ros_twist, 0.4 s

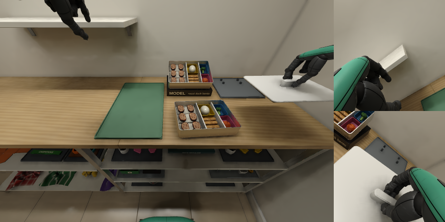R 525 -462 201, -1 1 -100, 100 3 0, 11, tips 15 35 124, 23 61 125, 7 61 125, -10 42 56, -22 42 51. L 534 217 365, 59 1 -81, -81 0 -59, 26, tips 15 -19 125, 15 -75 125, 7 -43 74, -10 -41 66, -21 -39 60. Base. Head 0 34. Camera 154 -1 399, 74 -1 -67, -1 -100 0

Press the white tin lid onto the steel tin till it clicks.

right_twist: {linear: {x: -0.007, y: 0.276, z: 0.005}, angular: {x: -0.01, y: 0.00, z: 0.02}}
right_gripper: {position: 0.000}
right_thumb: {thumb_x: 0.000, thumb_y: 0.000, thumb_z: 0.000}
right_index: {index_x: 0.000, index_y: 0.000, index_z: 0.000}
right_middle: {middle_x: 0.000, middle_y: 0.000, middle_z: 0.000}
right_ring: {ring_x: 0.000, ring_y: 0.000, ring_z: 0.000}
right_little: {little_x: 0.000, little_y: 0.000, little_z: 0.000}
left_twist: {linear: {x: 0.000, y: 0.000, z: 0.000}, angular: {x: 0.00, y: 0.00, z: 0.00}}
left_gripper: {position: 0.026}
left_thumb: {thumb_x: 0.000, thumb_y: 0.000, thumb_z: 0.000}
left_index: {index_x: 0.000, index_y: 0.000, index_z: 0.000}
left_middle: {middle_x: 0.000, middle_y: 0.000, middle_z: 0.000}
left_ring: {ring_x: 0.000, ring_y: 0.000, ring_z: 0.000}
left_little: {little_x: 0.000, little_y: 0.000, little_z: 0.000}
cmd_vel: {linear: {x: 0.000, y: 0.000}, angular: {z: 0.000}}
head: {pan: 0.00, tilt: 0.00}
